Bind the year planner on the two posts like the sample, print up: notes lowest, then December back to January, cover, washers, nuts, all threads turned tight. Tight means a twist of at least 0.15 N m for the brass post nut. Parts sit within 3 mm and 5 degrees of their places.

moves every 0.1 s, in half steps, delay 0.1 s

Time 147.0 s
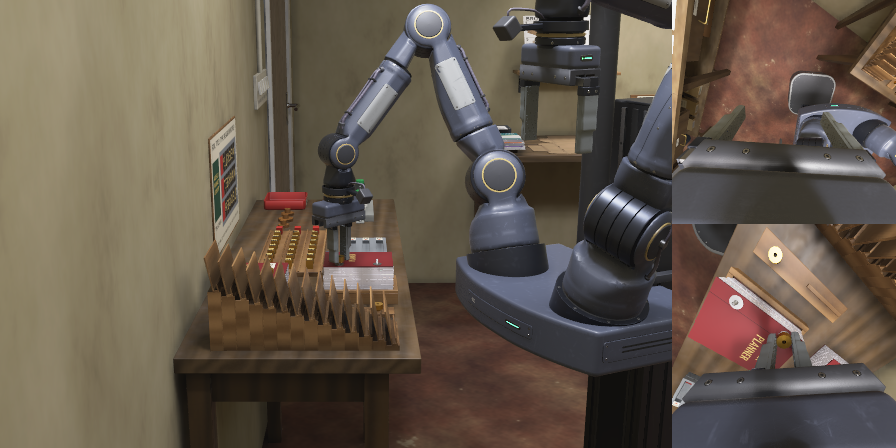C515 R499636673500600500419500441021e545518694 L572550524500600500463500593110e639511559

R502500502500618500500
R502500502500620500500
R502500502500620500500
R502500500500620500500
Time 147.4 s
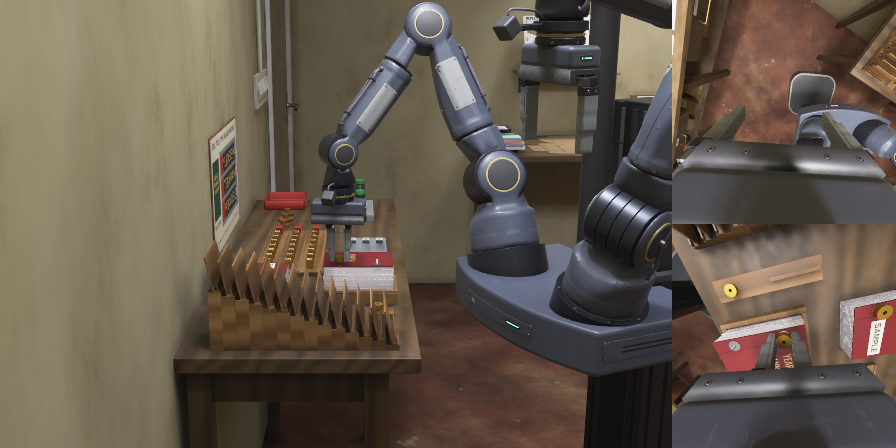C515 R499636673500600500403500525021e545517691 L572550524500600500463500593110e639511559

R502500500500622500500
R502500500500618500500
R502500500500620500500
R502500500500618500500
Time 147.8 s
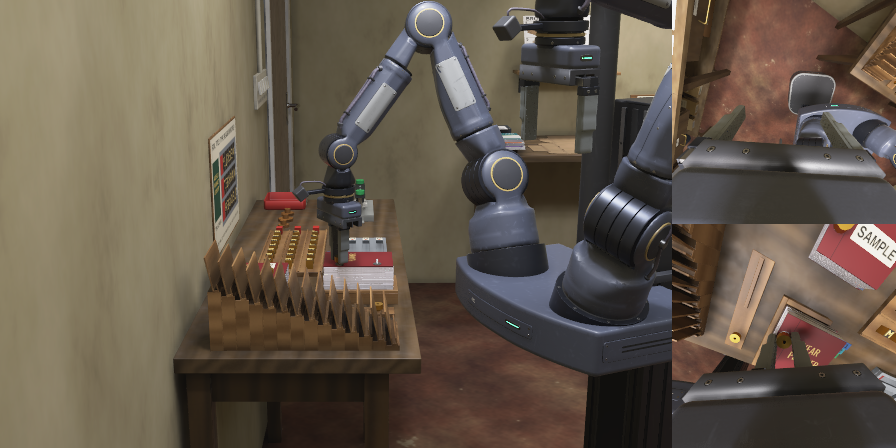C515 R499636673500600500459500591021e545516687 L572550524500600500463500593110e639511559

R502500500500620500500e498494474
R502500500500620500500
R502500500500622500500
R502500500500618500500
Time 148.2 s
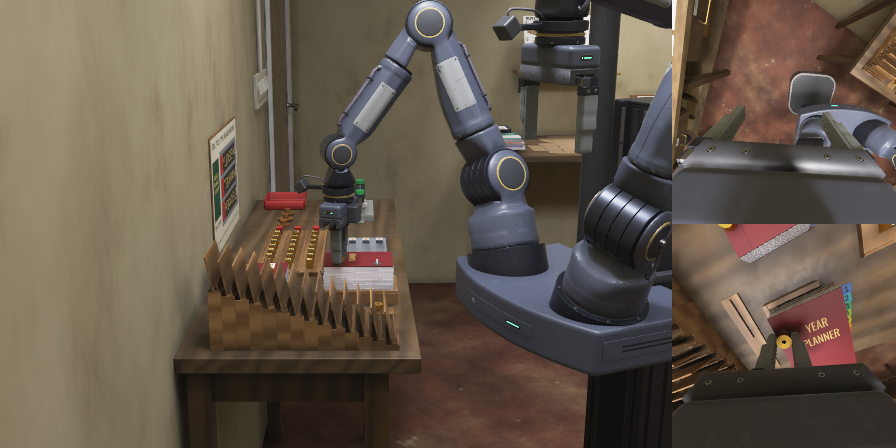C515 R499636673500600500545500589021e545515682 L572550524500600500463500593110e639511559

R502500500500618500500
R502500500500620500500
R502500500500620500500
R502500500500618500500
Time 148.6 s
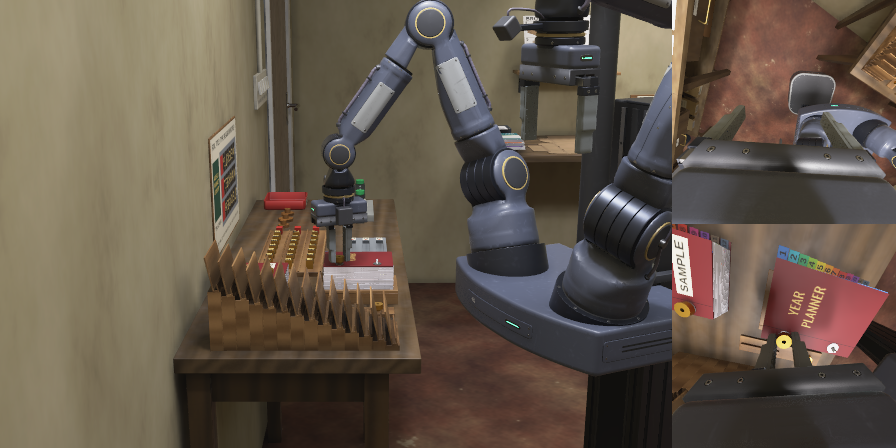C515 R499636673500600500598500522021e545514677 L572550524500600500463500593110e639511559

R502500500500620500500
R502500500500620500500
R502500500500620500500
R502500500500622500500
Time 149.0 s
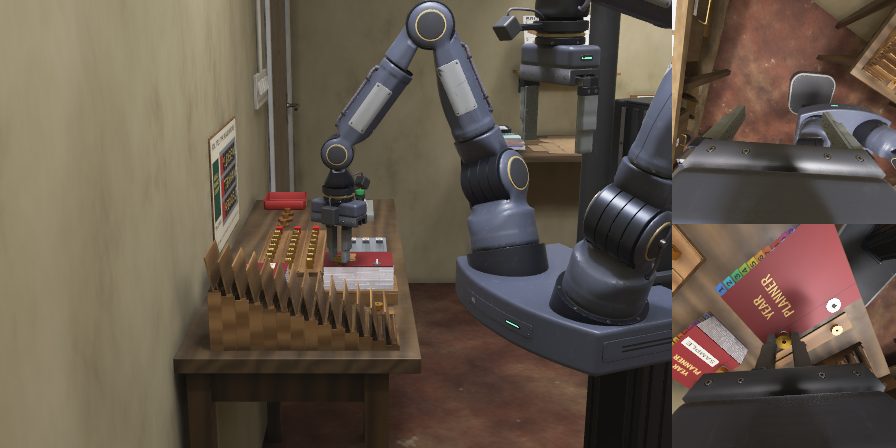C515 R499636673500600500579500439021e545514669 L572550524500600500463500593110e639511559

R502500500500618500500
R502500502500612500500e491516418
R502500502500570500500
R500500500500524500500e495510468
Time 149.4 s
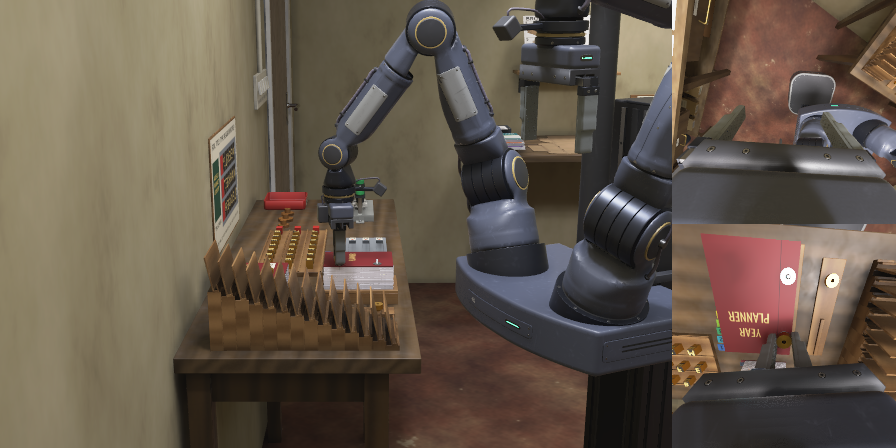C515 R499636673500600500503500400021e544515655 L572550524500600500463500593110e639511559

hold
hold
R500500502500498500511
hold
hold
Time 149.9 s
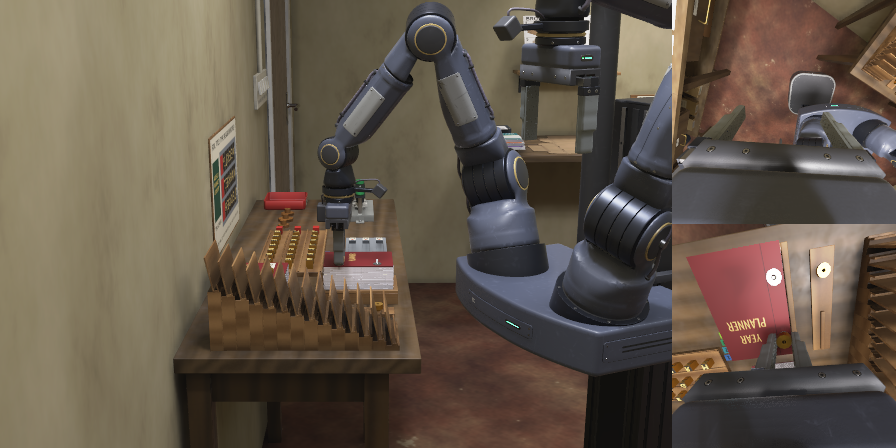C515 R499636673500600500493500400021e543517651 L572550524500600500463500593110e639511559

R502500502500500500500
hold
hold
hold
hold
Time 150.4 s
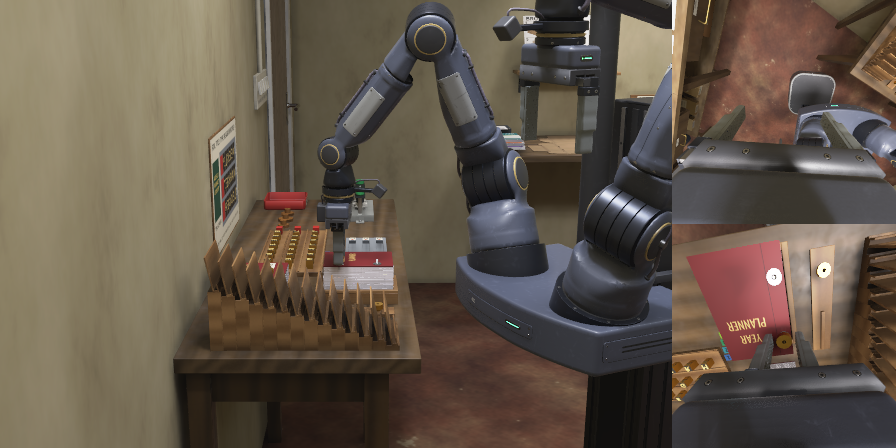C515 R499636673500600500493500400032e543517651 L572550524500600500463500593110e639511559

R502498500500492500500
R502498500500450500500
R502500502500406500500
R502500502500386500500
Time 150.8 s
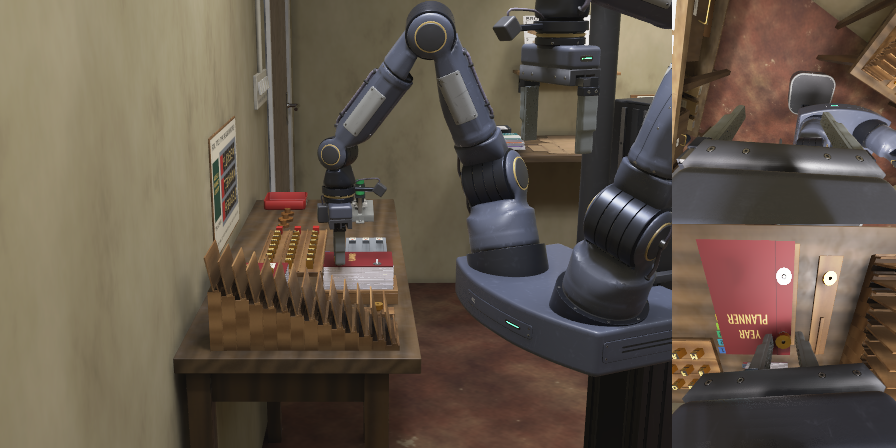C515 R499636673500600500517500401032e544516653 L572550524500600500463500593110e639511559

R502498502500380500500
R502498500498378500500
R502498500498382500500
R500498502500384502500
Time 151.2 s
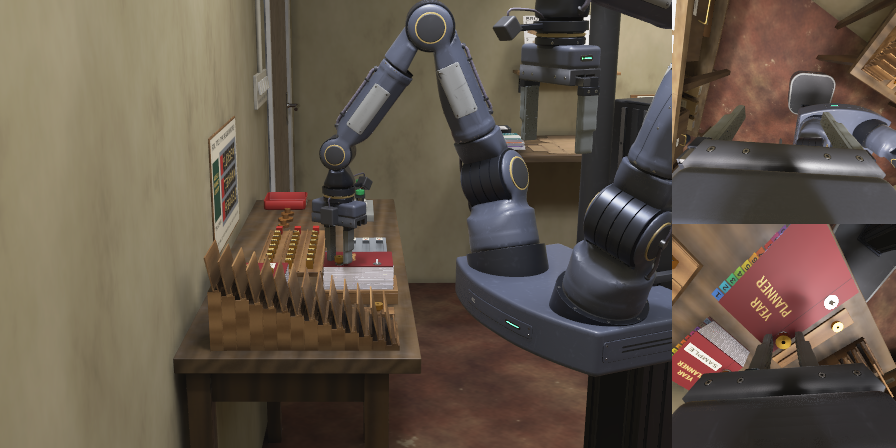C515 R499636673500600500587499451032e544514665 L572550524500600500463500593110e639511559

R502498502500382502500
R502500500500380500500
R502500500500382500500
R502498502500382500500
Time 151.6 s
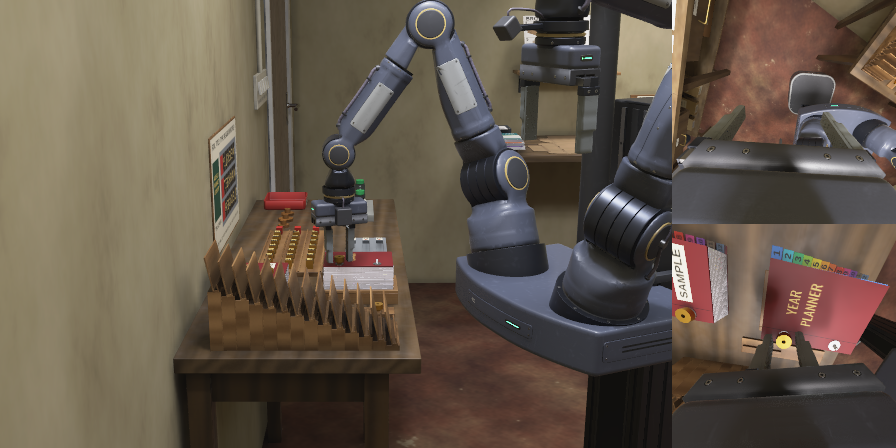C515 R499636673500600500593500537032e545514674 L572550524500600500463500593110e639511559

R504498502500382500500
R502500502500380500500
R502500502500380500500
R502498500500382500500
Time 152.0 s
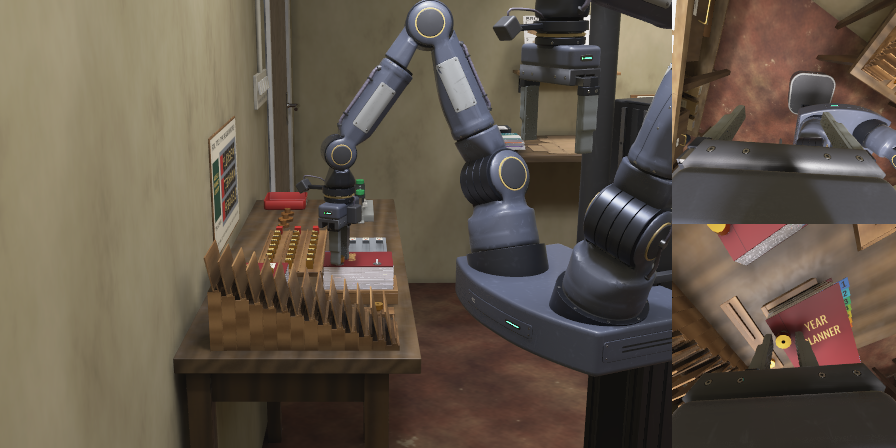C515 R499636673500600500530500595032e545515681 L572550524500600500463500593110e639511559

R502498500500380500500
R502500502500382500500
R500500502500382500500
R500498502500382500500
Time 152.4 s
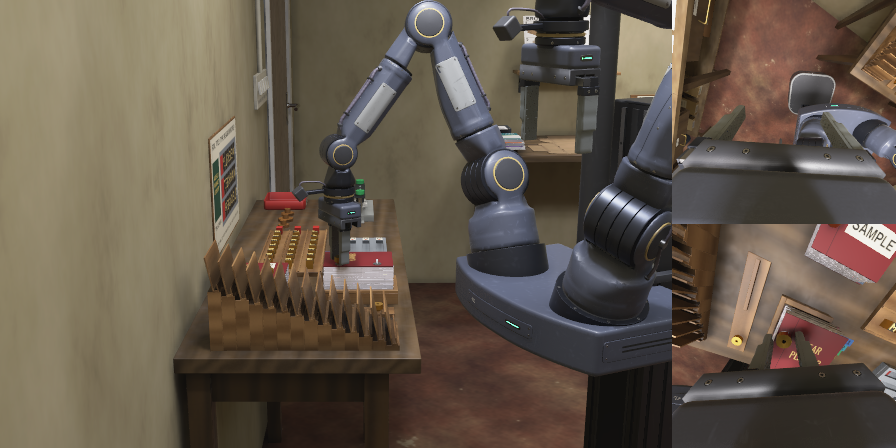C515 R499636673500600500446500584032e545516686 L572550524500600500463500593110e639511559

R500498500500380500500
R502498500500378500500
R502500500500382500500
R502500502500382500500
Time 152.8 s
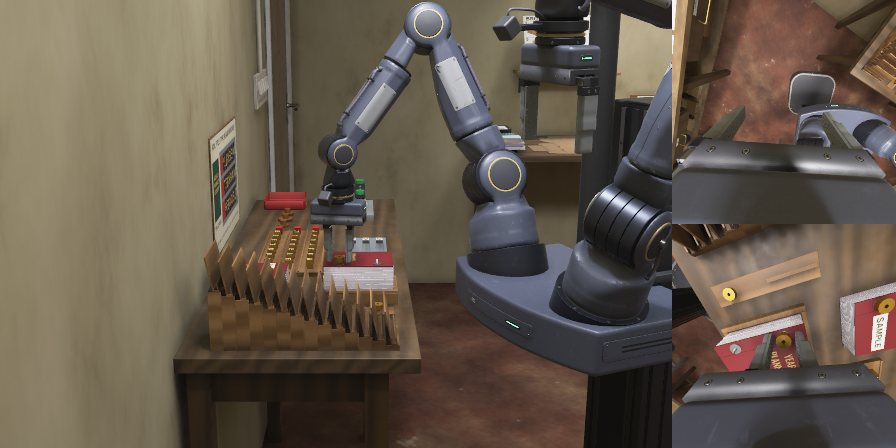C515 R499636673500600500400500510032e545517690 L572550524500600500463500593110e639511559

R502498502498382500500
R502498500498380500500
R500498500500378502500
R502500500500380502500
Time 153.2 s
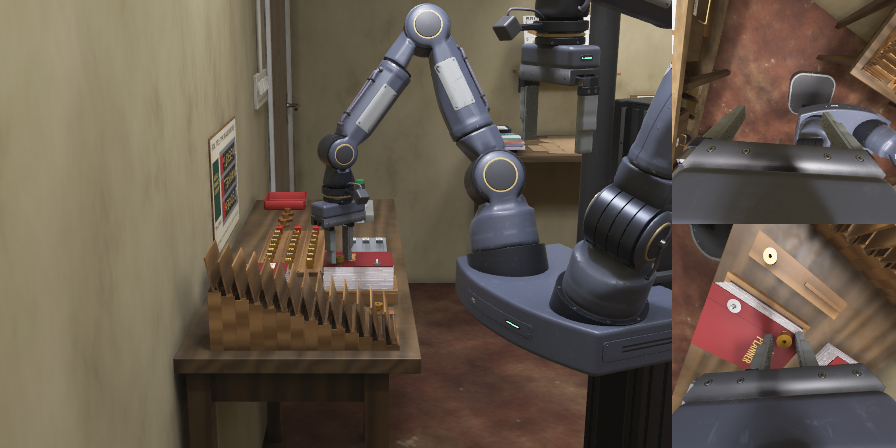C515 R499636673500600500429500430032e545518693 L572550524500600500463500593110e639511559

R502500500500388500468
R502498500500430500500
R502498500500474500500
hold
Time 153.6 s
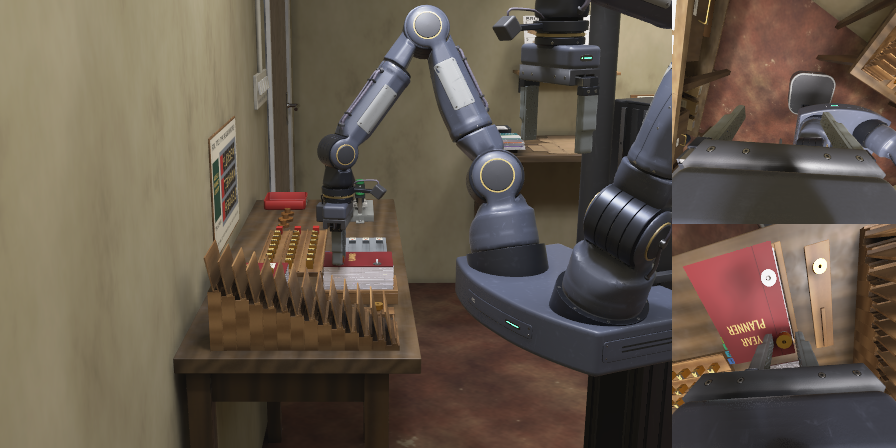C515 R499636673500600500485500401032e545518695 L572550524500600500463500593110e639511559

hold
hold
R502498502498510500500
R502498502500550500500
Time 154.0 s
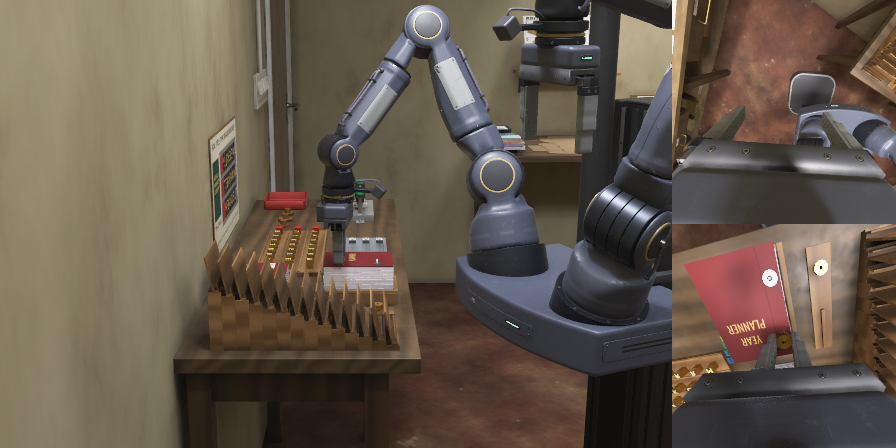C515 R499636673500600500486500401021e545518695 L572550524500600500463500593110e639511559

R502500502500594500500
R502500500500616500500
R502500500500620500500
R502500502500620500500
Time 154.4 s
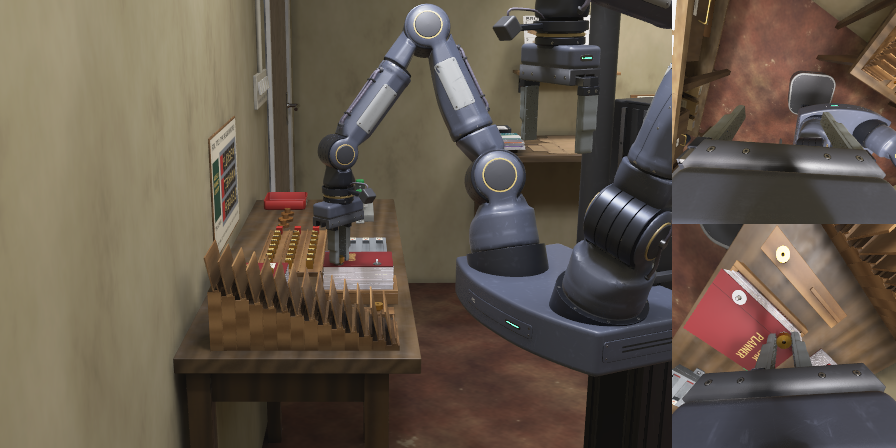C515 R499636673500600500426500433021e545518694 L572550524500600500463500593110e639511559

R502500502500620500500
R502500502500620500500
R502500502500620500500
R502500502500622500500
